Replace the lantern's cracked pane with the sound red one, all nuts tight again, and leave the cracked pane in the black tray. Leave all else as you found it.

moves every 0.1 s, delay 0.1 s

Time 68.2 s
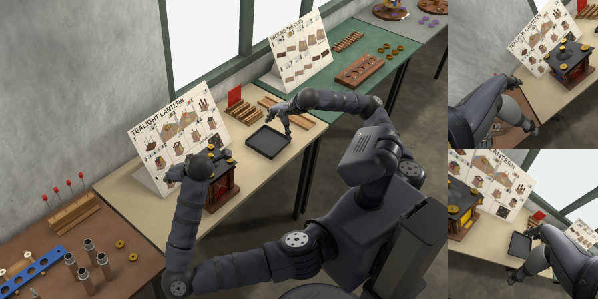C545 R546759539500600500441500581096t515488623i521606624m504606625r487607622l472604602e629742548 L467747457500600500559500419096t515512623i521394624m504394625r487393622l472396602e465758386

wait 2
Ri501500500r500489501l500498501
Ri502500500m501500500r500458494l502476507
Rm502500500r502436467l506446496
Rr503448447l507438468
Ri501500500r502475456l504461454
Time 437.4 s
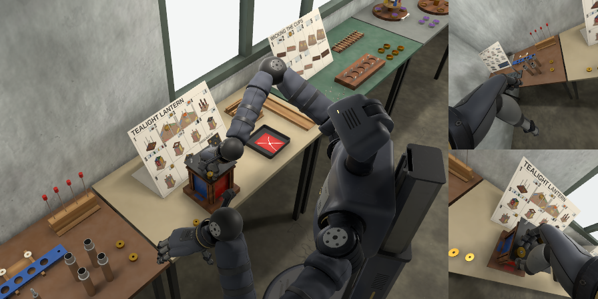C545 R483775498501600501432500573027t513524624i524566625m506566624r490543556l478542551e538697544 L472734391500600500597500474096t515512623i521394624m504394625r487393622l472396602e515745334

R501500500499446500500t502501500i500501500r500498507l500499504
R500500500499449500500t501501500e529514536
R500500500499454500500t501501500r500500504l500500502e525508525
R500500500499459500500r500500502
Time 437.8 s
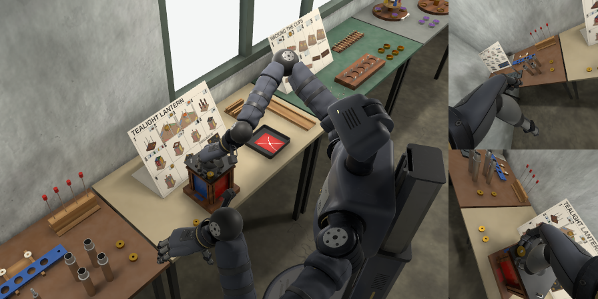C545 R483775498500600501400500502028t515525624i524567625m506567625r490540562l478540555e550702561 L472734391500600500597500474096t515512623i521394624m504394625r487393622l472396602e515745334

R499500500499465500500r500500502
R499499500499474500500r500500502l501500502e506509509
R499499501499486500500
Rr500500501
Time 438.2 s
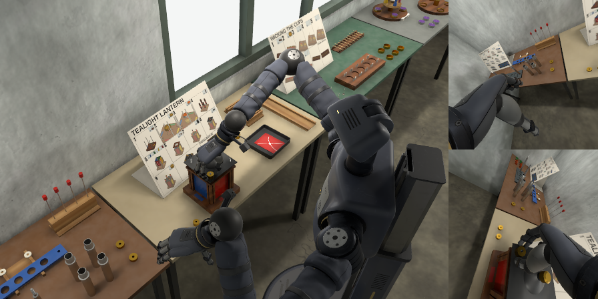C545 R483775497500600501412500452027t515525624i524567625m506567625r490540565l478540557e556705567 L472734391500600500597500474096t515512623i521394624m504394625r487393622l472396602e515745334

Rl500499501
hold
Rt500505500i500495500m501495500
R500500500500501500500
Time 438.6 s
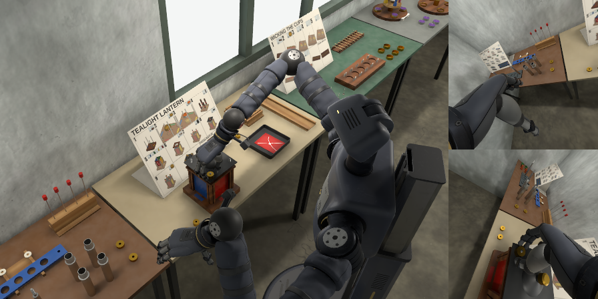C545 R483775498500600500414500449027t515525624i524567625m506567625r490540566l478539559e556706568 L472734391500600500597500474096t515512623i521394624m504394625r487393622l472396602e515745334

Ri500495500m500495500
R501500499500502500500t500504500i499500500m500495500
R501500499500503500500t500499500m500495500
R500500500500504500500t501501500i499498500m500499500
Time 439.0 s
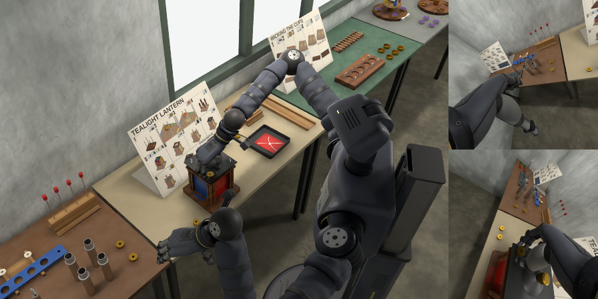C545 R483775498500600500413500451019t514529625i524564626m506562626r490540566l478539559e556705568 L472734391500600500597500474096t515512623i521394624m504394625r487393622l472396602e515745334

R500500500500508500500t501506498i500495499m500497498r500500499
R501500500500516500500t502512497i500493498m499496497r500500497l501501498
R501500500500524500500t502510498e494488489
R501500500500533500500r500500497l501501497
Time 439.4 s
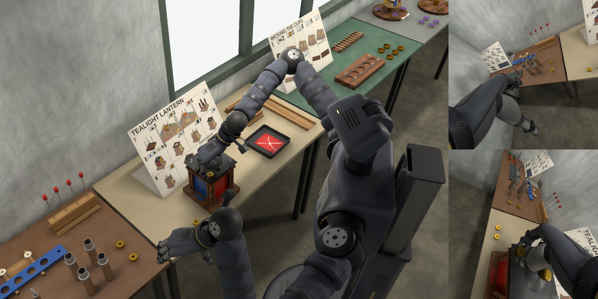C545 R483775498500600500406500467017t514530624i524562625m506561625r490540564l479539558e555704566 L472734391500600500597500474096t515512623i521394624m504394625r487393622l472396602e515745334

R500500499500540500500t503511497m500495498r500500497
R500500499500542500500t503512497i498493498m500494498l500500498e478486472
R500500499500542500500r500500497l500500498
R499500499501543500500l500500498
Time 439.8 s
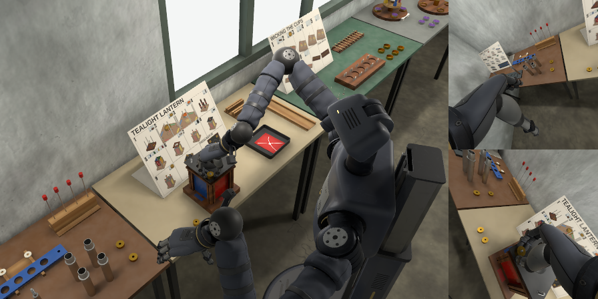C545 R483775498500600499403500524016t513531624i524562625m506561625r490540561l479540555e549698558 L472734391500600500597500474096t515512623i521394624m504394625r487393622l472396602e515745334

R500500500501541500500t504512497r500501497l500501498e477491465
R500500500501536500500l500501498
R500500500501527500500
R500500500500515500500t505513496r500501498l500501498
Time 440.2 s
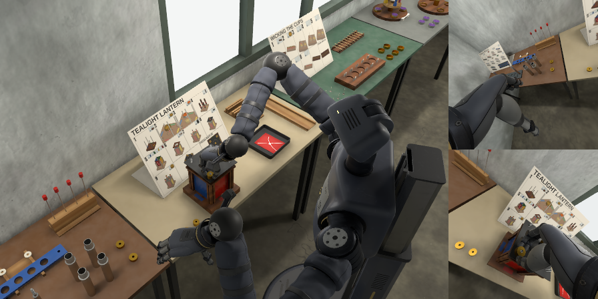C545 R483775497499600500430499572016t513530624i524562625m506561625r490541558l478541553e540695545 L472734390500600500597500474096t515512623i521394624m504394625r487393622l472396602e515745334

hold
hold
Rt507513497r499501499
R499500500500502499500
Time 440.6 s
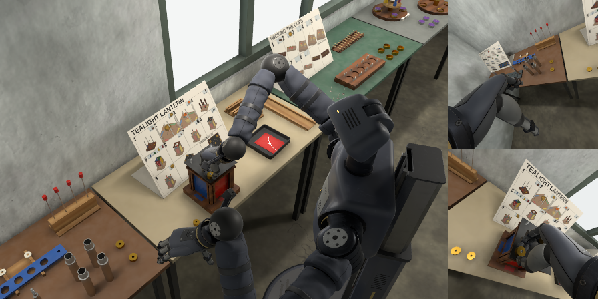C545 R483775498499600500436500577016t512530624i524562625m506561625r490542557l478542551e538695542 L472734391500600500597500474096t515512623i521394624m504394625r487393622l472396602e515745334

R499500500500508499500
R499500500500513500500
R499500500500514500500
R500500500500512500500
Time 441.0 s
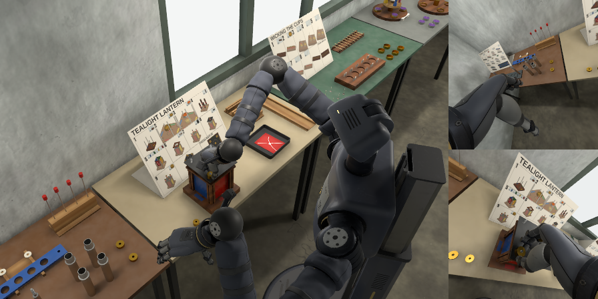C545 R483775498500600500447500585016t513530624i524561625m506561625r490543556l478542551e536695540 L472734391500600500597500474096t515512623i521394624m504394625r487393622l472396602e515745334

hold
hold
R499500500500508500500e497498492
R499500500500514500500t508513496
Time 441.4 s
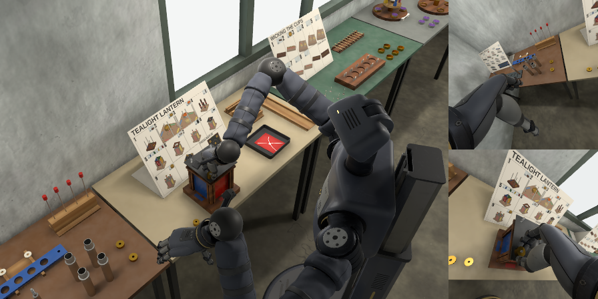C545 R483775498500600500454500589016t513530624i524561625m506561625r490543556l478542551e535696538 L472734391500600500597500474096t515512623i521394624m504394625r487393622l472396602e515745334

R499500500501515500500
R499500500500512500500
R499500500500507500500
hold
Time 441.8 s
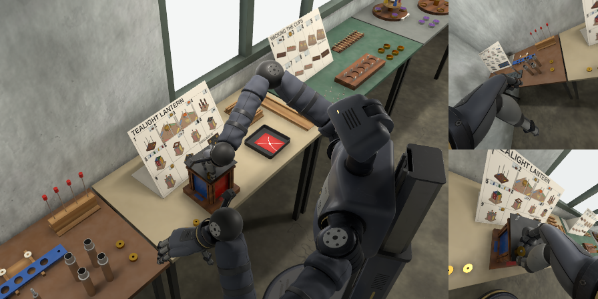C545 R484775498500600500472500596017t512530624i524561625m506561625r490543556l478542551e533696534 L472734390500600500597500474096t515512623i521394624m504394625r487393622l472396602e515745334

hold
hold
R499500500500508500500
R499500500500514501500
R498500500500515501500
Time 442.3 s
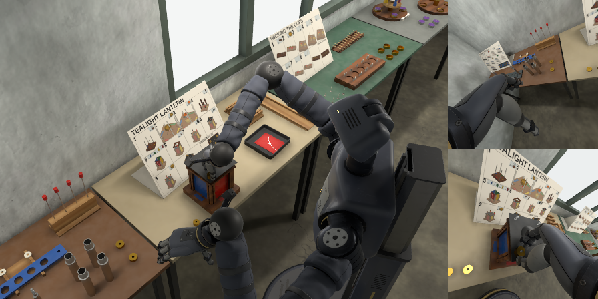C545 R484775498500600500477500597016t512530624i524562625m506561625r490543556l478542551e532696533 L472734391500600500597500474096t515512623i521394624m504394625r487393622l472396602e515745334

R498500500500512500500
R499500500500507500500t509514496m500495498
R500500500500503500500
hold
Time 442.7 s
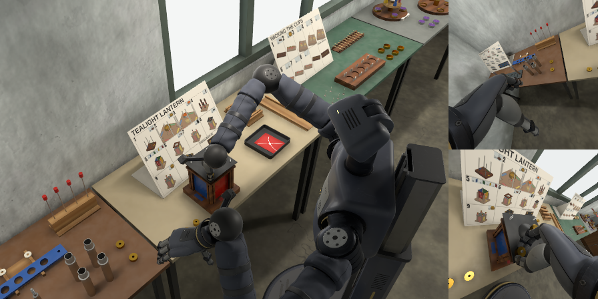C545 R483775497500600500493500600016t516530624i524561625m506561625r490543556l478542551e530698531 L472734390500600500597500474096t515512623i521394624m504394625r487393622l472396602e515745334

Rt504513496
Rt502510498i499495499m500496499
Rt501503499i500498499m500498499
R500499501t500499500i500501500m500501500
Rt500498500i500502500m500502500
Rt500497500i500504500m500504500
Rt501496500i500505500m500504500
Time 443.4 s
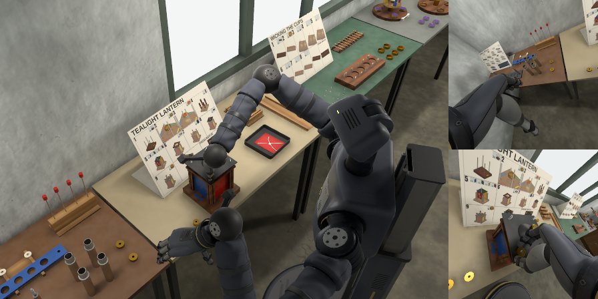C545 R483775498500600500494500600020t517528624i524563625m506563625r490543556l478542551e530698531 L472734391500600500597500474096t515512623i521394624m504394625r487393622l472396602e515745334

R500500500t500490500i500510500m500511500r500500503l501498502
Rt499493500i500509500r500499504l500499503
Rt498496500r500498507l501498506
Rr500499504l500500504
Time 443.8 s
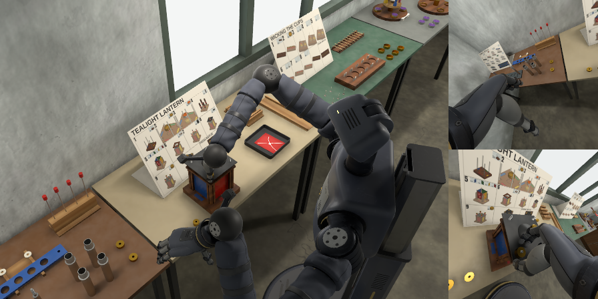C545 R483775498500600500494500600039t517520624i524573625m506573625r490542559l478540553e530698531 L472734391500600500597500474096t515512623i521394624m504394625r487393622l472396602e515745334

Rt499500500r500501503l500500502
Rm501500500r500500502l500500502
R500498500
R500493500r500500502
R500486501r500500502l501500501
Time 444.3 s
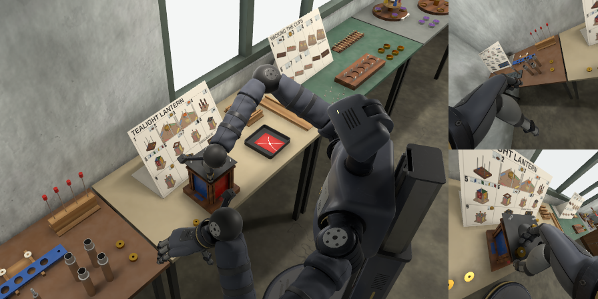C545 R483775498500600500494500600040t515519624i524574625m506574625r490541564l478540558e530698531 L472734391500600500597500474096t515512623i521394624m504394625r487393622l472396602e515745334

R502475506500498500500e511485506
R505467514500496500500r500499501e518481513
R510473532500495500500l500499501e525485529
R514486549500493500500e531492543
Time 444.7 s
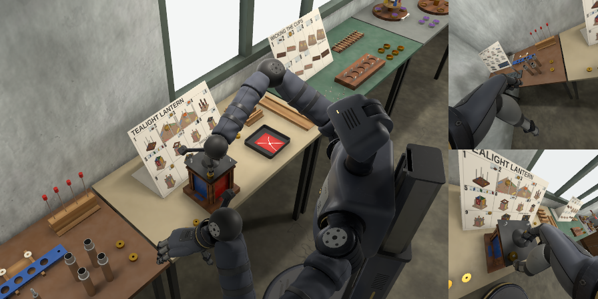C545 R484767499500600501492499600040t515519624i524574625m507574625r490541566l479540559e535692533 L472734390500600500597500474096t515512623i521394624m504394625r487393622l472396602e515745334

R516500559500492500500e535499549
R517509560500492500500e537506549
R517516559500493500500e537513547
R517520557500493499500e538517544
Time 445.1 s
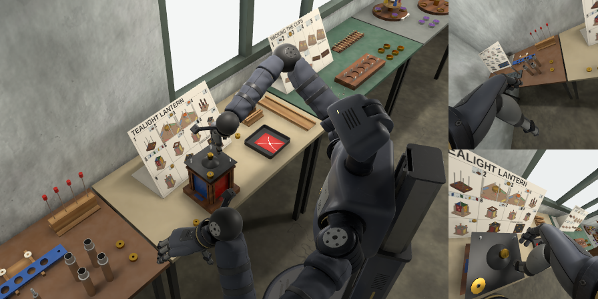C545 R491763524499600500480500598040t515519624i524574625m507574625r490540566l478539560e550691553 L472734391500600500597500474096t515512623i521394624m504394625r487393622l472396602e515745334

R517523556500492499500e539529545
R517525556500492500500e542537544
R516528556500492500500e544543539
R516529555501492500500e545547533
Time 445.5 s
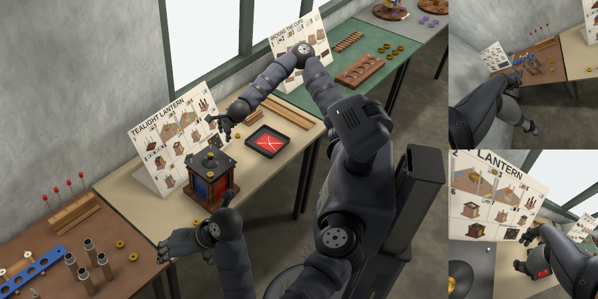C545 R498773548500600499469501595040t515519624i524574625m507574625r490540566l478539560e567703573 L472734390500600500597500474096t515512623i521394624m504394625r487393622l472396602e515745334

R516531553501493501500e546545526
R515532552501493501500e544541518
R514535551500492500500e543532512
R514537549500492500500e538528507
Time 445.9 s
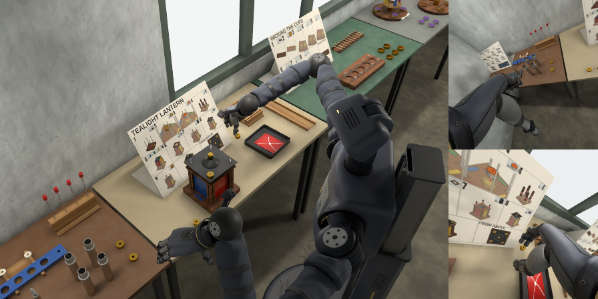C545 R505786571500600500458500591040t515519624i524574625m507574625r490540566l478539560e587722584 L472734391500600500597500474096t515512623i521394624m504394625r487393622l472396602e515745334

R513539545500493501500
R511540539501493501500
R507536526501494501500
R503529514500496501500
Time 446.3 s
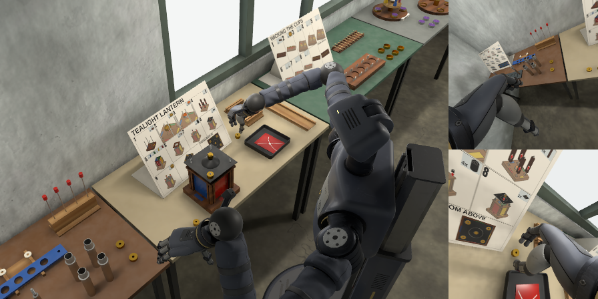C545 R511803591501600500447500585040t515519624i524574625m507574625r490540566l478539560e600732586 L472734391500600500597500474096t515512623i521394624m504394625r487393622l472396602e515745334

R500515505
R500505501
hold
hold
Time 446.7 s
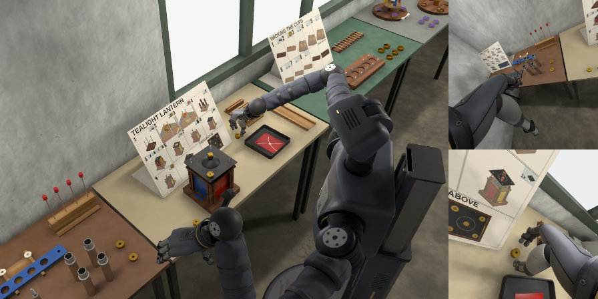C545 R512811595500600500444500583040t515519624i524574625m507574625r490540566l478539560e601734586 L472734391500600500597500474096t515512623i521394624m504394625r487393622l472396602e515745334

R499506501t500504500i500496500m500496500
R499512502t500505500i500495500m500495500
R499515502m500495500
R499514501t499504500i500495500m500495500
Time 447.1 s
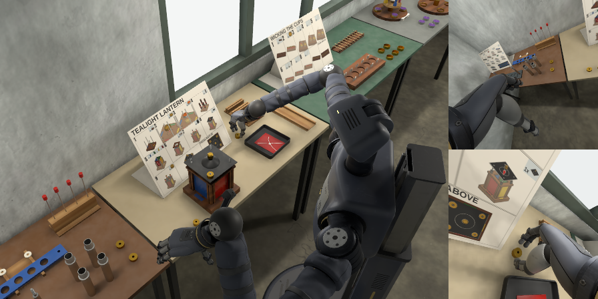C545 R511814595500600500444500583032t516523624i524570625m507570625r490540566l478539560e600734586 L472734391500600500597500474096t515512623i521394624m504394625r487393622l472396602e515745334

R500509500t499504500i500496500m500495500
Ri500495500m500495500
Rt500504500i500495500m500495500
Rt500504500i500495500m500495500
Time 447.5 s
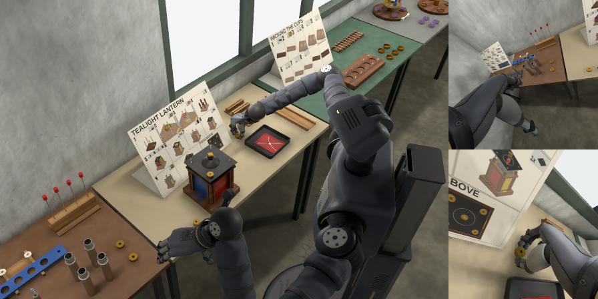C545 R511817595500600500445500583023t515527624i524565625m507565625r490540566l478539560e598735586 L472734391500600500597500474096t515512623i521394624m504394625r487393622l472396602e515745334

Rt500504500i500495500m500494500
Rt500499500i500495500m500500499
Rt501504499i499499500m499498499
Rt501510497i499498499m499496498r500500498l501501498
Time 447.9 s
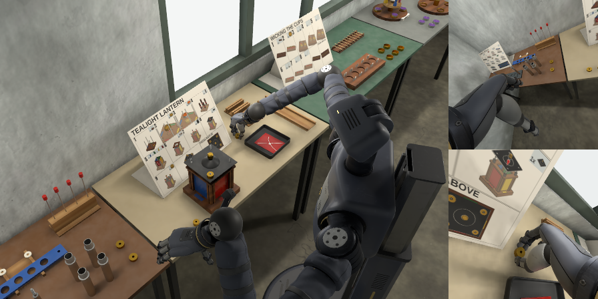C545 R511817595500600500445500583019t515527625i524561626m507562626r490540566l478539560e598735586 L472734391500600500597500474096t515512623i521394624m504394625r487393622l472396602e515745334

Rt501514496i499497498m499494498r500500497
R500499500t501510497m500496498l501501497
R500493500m500495498r500500497l501500497
R500485500500498500500i499495499r500500497
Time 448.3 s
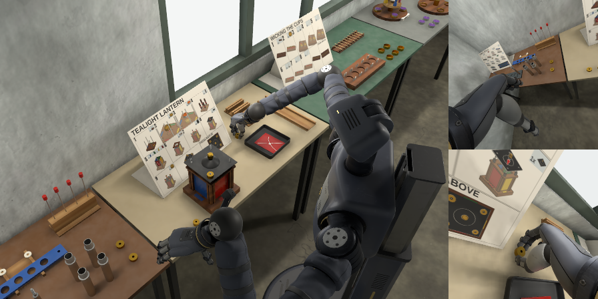C545 R511817595500600500445500583017t515530624i524562625m506562625r490540563l479540557e598735586 L472734391500600500597500474096t515512623i521394624m504394625r487393622l472396602e515745334

R499473498500488500500t500509498l500500498
R498463496500476500500t500510498r500500497l500500498
R495453488500466500500m500494498l500500498
R492448480500459500500t501511497i499495498r500501497l500501498
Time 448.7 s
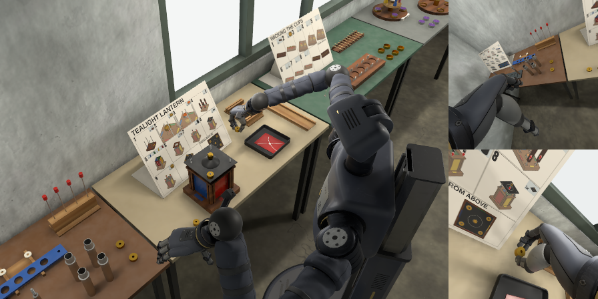C545 R511804594500600500426500567017t515529624i524561625m506562625r490540560l479540554e605734586 L472734391500600500597500474096t515512623i521394624m504394625r487393622l472396602e515745334

R487449472500456500500t501512497i499494498r500501497l500501498
R484453465500455500500t501513497m500493498
R481459458500454500500r500501498l500501498
R479464454500454500500m500493497
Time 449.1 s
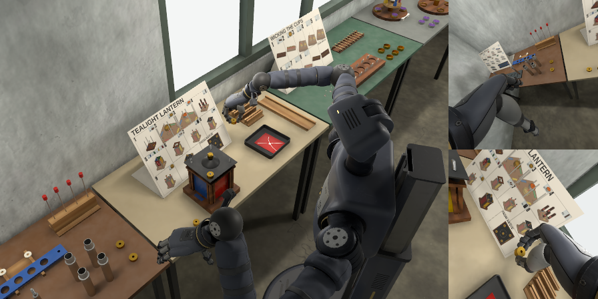C545 R505783581500600501400500509017t515530624i524561625m506562626r490541557l478541552e610733585 L472734391500600500597500474096t515512623i521394624m504394625r487393622l472396602e515745334

R477469451500455500500r500501499l500501499
R477474449499455499500e455481498
R476480446499455499500e447480494
R475483446500455500500
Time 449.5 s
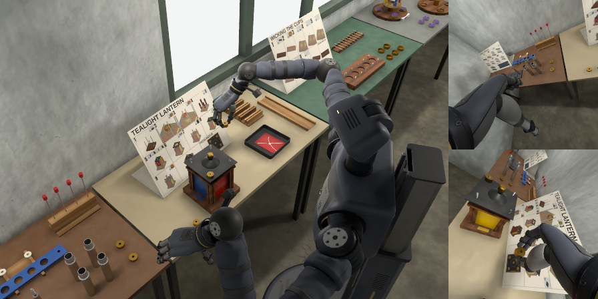C545 R495770560500600500417500445017t515530624i524561625m506561625r490542556l478542551e595727586 L472734391500600500597500474096t515512623i521394624m504394625r487393622l472396602e515745334

R476489447500457500500
R478495450500460500500
R483502461499468500500
R488507474499477500500e466500485
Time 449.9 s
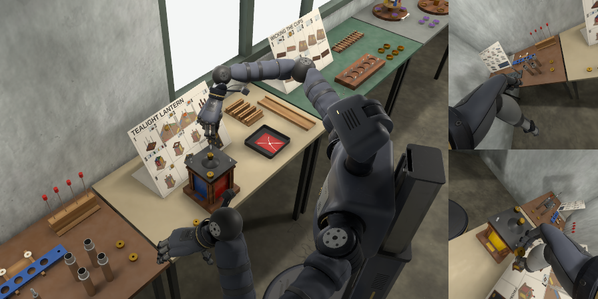C545 R486766540500600501458501409017t515530624i524561625m506561625r490542556l478542551e570722580 L472734391500600500597500474096t515512623i521394624m504394625r487393622l472396602e514745334

R494506487500487500500
R499502496
R501500500500500500500
hold
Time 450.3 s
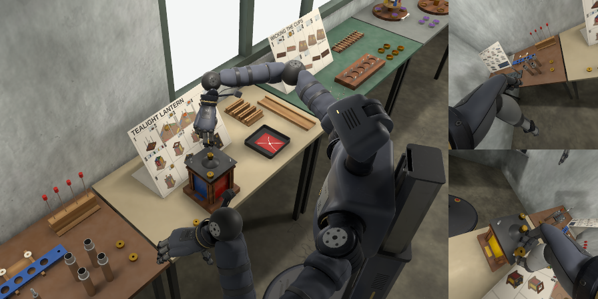C545 R483768533500600500480500402017t515530624i524561625m506561625r490542556l478542551e560722575 L472734391500600500597500474096t515512623i521394624m504394625r487393622l472396602e515745334

hold
R500503500
R500506499
R500507500
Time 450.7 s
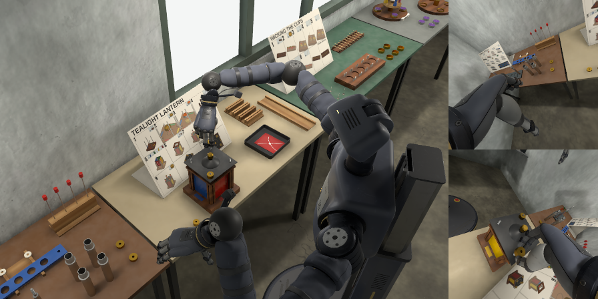C545 R483769533500600500479500402017t515530624i524561625m506561625r490542556l478542551e560722576 L472734391500600500597500474096t515512623i521394624m504394625r487393622l472396602e515745334

R500507500
R500509500
R500510500500501500500
R500506500500506500500
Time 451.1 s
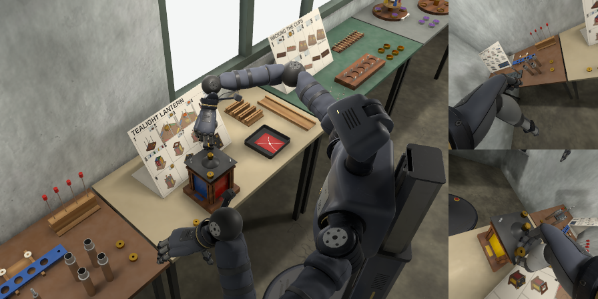C545 R483772532500600500479500402017t515530624i524561625m506561625r490542556l478542551e560724576 L472734391500600500597500474096t515512623i521394624m504394625r487393622l472396602e515745334

R500502500500513500500
R499501500500523500500
R499501501500532500500e523491509
R499501501500538500500
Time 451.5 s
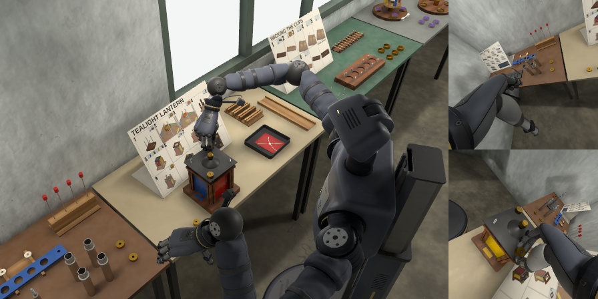C545 R483774533500600500461500408016t514530624i524561625m506561625r490542556l478542551e564724578 L472734391500600500597500474096t515512623i521394624m504394625r487393622l472396602e515745334

R499501501500539500500t503513496i498494498m500495498r499501500e522482505
R499501502500539501500
R499501502500539501500
R499501501500538500500
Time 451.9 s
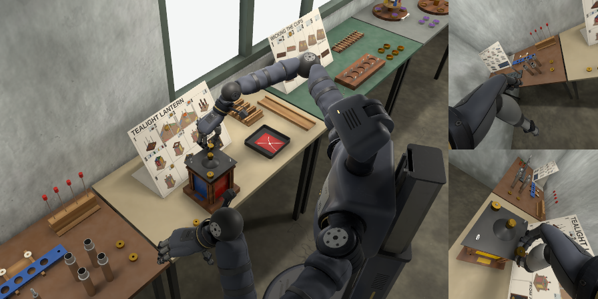C545 R483774533500600501414500450016t515530624i524561625m507561625r490543556l478542551e573717580 L472734390500600500597500474096t515512623i521394624m504394625r487393622l472396602e515745334

R499501501500538500500e498494498
R499501502500540500500e491508499
R499501503500544500500e483508496
R499501503500548500500
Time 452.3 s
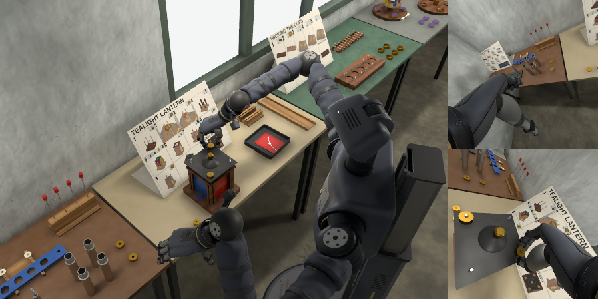C545 R483774533500600500400500505017t515530624i524561625m507561625r489543556l478542551e573715579 L472734390500600500597500474096t515512623i521394624m504394625r487393622l472396602e515745334

R500501503500553500500
R500501503500558500500t500514496m500496499e457486473
R500501503501560499500
R501501503501561499500e455492466
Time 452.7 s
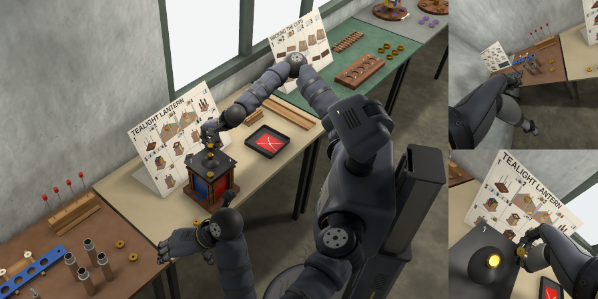C545 R483774533499600499434500575017t515529624i524561625m507560625r489543556l478542551e560712573 L472734390500600500597500474096t515512623i521394624m504394625r487393622l472396602e515745334

R501501503500561499500e459494464
R502501502500560498500e465487461
R503501502500560498500e470483460
R503501501501557499500e477485464
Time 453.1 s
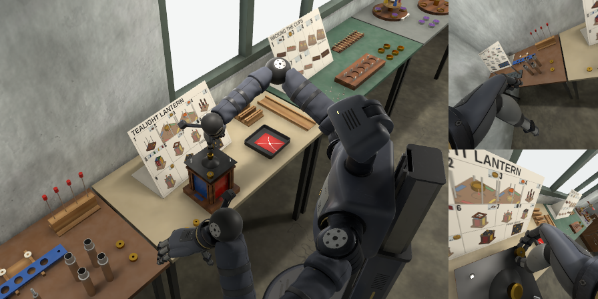C545 R483774533499600499517501599017t514528624i524560625m507560625r489543556l478542551e543708558 L472734390500600500597500474096t515512623i521394624m504394625r487393622l472396602e514746334

R502501501500545499500
R502501501500531499500e490504488
R502501502499516499500
hold
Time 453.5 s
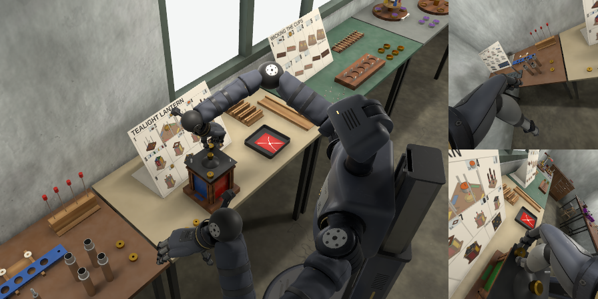C545 R483774533499600501568500573017t513528624i524560625m507560625r489543556l478542551e535705547 L472734390500600500597500474096t515512623i521394624m504394625r487393622l472396602e515745334

hold
R501500501500500500500
Rt505515496i499496499
R501500501
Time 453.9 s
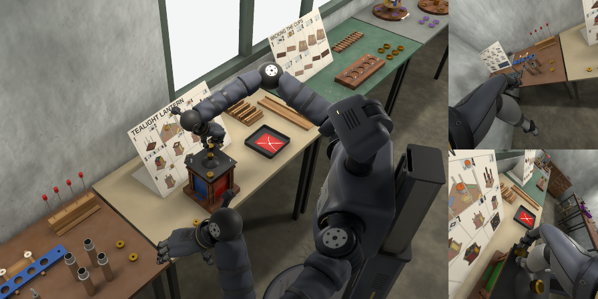C545 R483774533499600501569500572017t513528624i524560625m507560625r489543556l478542551e535705547 L472734390500600500597500474096t515512623i521394624m504394625r487393622l472396602e515745334

hold
Rt503511497i499497499m500497499
R501501502499497499500t501504500i500499500m500499500
R502501502499493499500t500499500i500501500m500501500
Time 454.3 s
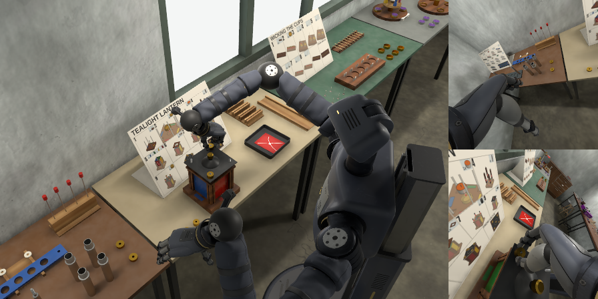C545 R483774533499600501569500572017t513528624i524560625m507560625r489543556l478542551e535705547 L472734390500600500597500474096t515512623i521394624m504394625r487393622l472396602e515745334

R502501501499484499500t500498500i500502500m500502500
R501501501499473499500t500498500i500504500m500504500
R501500500500460499500t499498499i500504500m500504500
R501500499500451499500i500503500e521487517
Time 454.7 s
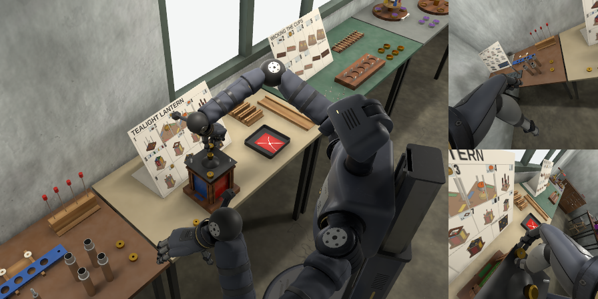C545 R483774534500600500544500590024t514524625i524563625m507563625r489543556l478542551e537704549 L472734391500600500597500474096t515512623i521394624m504394625r487393622l472396602e515745334

R501499499500447500500m500502500
R500500500500446500500t501502500i500503500m500503500r500499504l500499501
R500500500499447500500l501498505e534499531
R500500500499447500500r501497504l501498504
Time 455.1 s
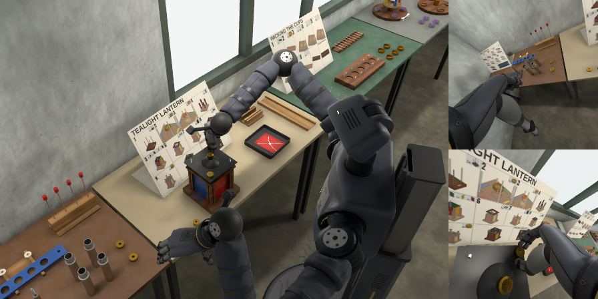C545 R483774533500600501467500594027t513524624i524566625m507567625r490542558l478541551e548701558 L472734390500600500597500474096t515512623i521394624m504394625r487393622l472396602e515745334

R500499500500447500500t501501500r500499505l501499506e541509533
R500500500500447500500i500501500r500499505
R500500500499449500500r500500504l500500504e538516526
R500500500499452500500
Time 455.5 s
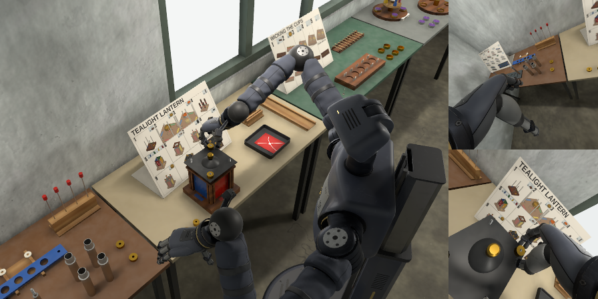C545 R484774533501600501409500542027t514525624i524567625m507568625r490540564l479539558e564704572 L472734390500600500597500474096t515512623i521394624m504394625r487393622l472396602e515745334

R499499501499457501500r500500501
R499500501499461501500r500500501
R499500501499463500500
R499500500499463500500e503524508
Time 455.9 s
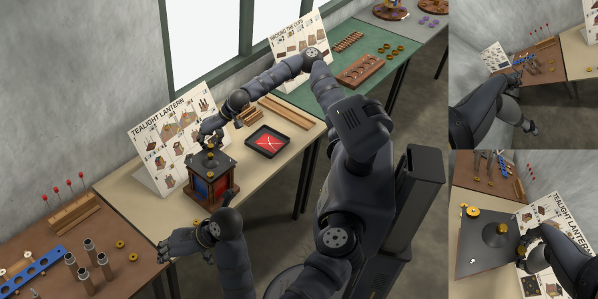C545 R484774533500600501402500480028t514525624i524568625m507568625r490540566l478539559e575711579 L472734391500600500597500474096t515512623i521394624m504394625r487393622l472396602e515745334

R498500500499462500500e496533507
R499500501500461499500e490536504
R499500501500456500500e479536498
R500500500500452500500
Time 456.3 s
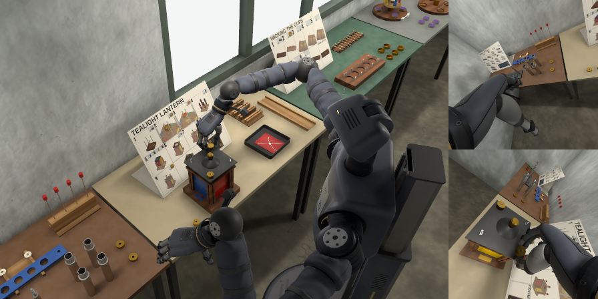C545 R483774533500600501428501430028t514525624i524568625m507568625r490540566l478540559e573723581 L472734391500600500597500474096t515512623i521394624m504394625r487393622l472396602e515745334

R500501500499457500500
R499499499499467500500
R500500499500481500500
hold
